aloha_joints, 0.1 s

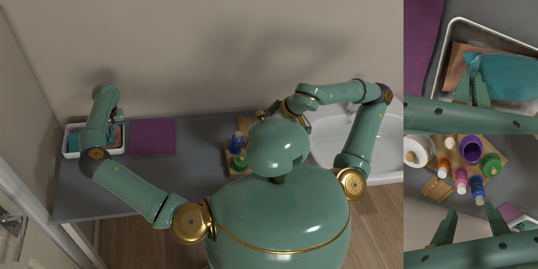R joints 139 43 -75 133 -102 103 -157, 408 -99 221, 32 26 -91, -64 77 0, 48. L joints -54 131 67 68 131 -105 49, 642 435 44, 0 12 -99, 1 99 12, 7. Torso joints 141. Base. Camera -149 337 996, 58 -21 -79, -27 -96 6
[-0.940, 2.283, 1.171, 1.180, 2.279, -1.831, 0.850, 0.06, 2.429, 0.756, -1.305, 2.314, -1.778, 1.806, -2.748, 0.44, 0.141, 0.000, 0.000, 0.000]

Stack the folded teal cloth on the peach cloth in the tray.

[-0.940, 2.282, 1.170, 1.185, 2.278, -1.829, 0.853, 0.07, 2.429, 0.757, -1.305, 2.314, -1.778, 1.806, -2.748, 0.44, 0.141, 0.000, 0.000, 0.000]
